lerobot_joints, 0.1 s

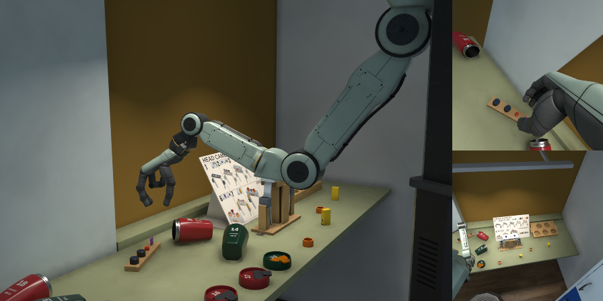R joints -37 29 85 7 -79 -11, 585 444 973, -1 -1 -100, 65 76 -1, 39, tips 19 27 148, 30 86 150, 8 85 150, -13 48 80. Torso joints 720. Base. Camera -663 826 1327, 89 -44 -16, -44 -90 -1
{"j1.pos": -37.5, "j2.pos": 29.1, "j3.pos": 85.2, "j4.pos": 7.4, "j5.pos": -78.7, "j6.pos": -11.3, "grip.pos": 34, "thumb_x.pos": 19.4, "thumb_y.pos": 27.4, "thumb_z.pos": 148.3, "index_x.pos": 30.3, "index_y.pos": 85.6, "index_z.pos": 150.0, "middle_x.pos": 8.1, "middle_y.pos": 85.1, "middle_z.pos": 149.6, "ring_x.pos": -13.4, "ring_y.pos": 48.4, "ring_z.pos": 79.6, "t1.pos": 719.8, "forward.pos": 0.0, "left.pos": 0.0, "turn_left.pos": 0.0}

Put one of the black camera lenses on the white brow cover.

{"j1.pos": -40.5, "j2.pos": 30.9, "j3.pos": 76.5, "j4.pos": 8.5, "j5.pos": -71.5, "j6.pos": -13.2, "grip.pos": 34, "thumb_x.pos": 19.5, "thumb_y.pos": 27.3, "thumb_z.pos": 148.3, "index_x.pos": 30.3, "index_y.pos": 85.5, "index_z.pos": 150.0, "middle_x.pos": 8.1, "middle_y.pos": 84.7, "middle_z.pos": 149.6, "ring_x.pos": -12.8, "ring_y.pos": 48.4, "ring_z.pos": 79.5, "t1.pos": 719.8, "forward.pos": 0.1, "left.pos": 0.0, "turn_left.pos": 0.0}
